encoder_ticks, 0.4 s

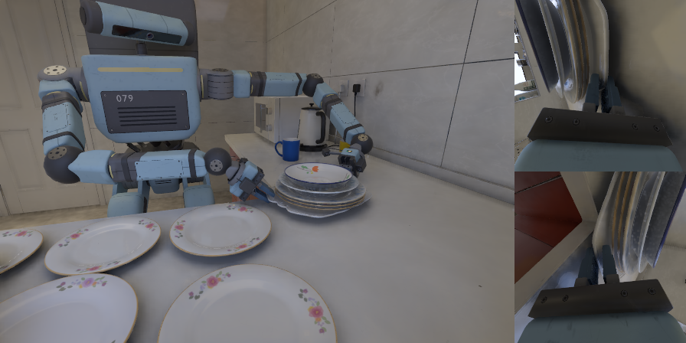R joints 58 -12 -82 70 -122 39 -92, 521 344 843, 14 79 -60, 11 59 80, 11. L joints 75 92 -106 90 161 -50 -17, 470 617 843, 44 -71 -55, -27 48 -83, 9. Torso joints 240. Camera 1159 142 1130, -92 25 -31, 26 96 -1
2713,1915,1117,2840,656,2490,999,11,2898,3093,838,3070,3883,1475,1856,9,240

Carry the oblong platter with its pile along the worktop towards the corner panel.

2750,1920,1124,2881,612,2519,1040,0,2917,3125,885,3106,3838,1473,1903,0,241
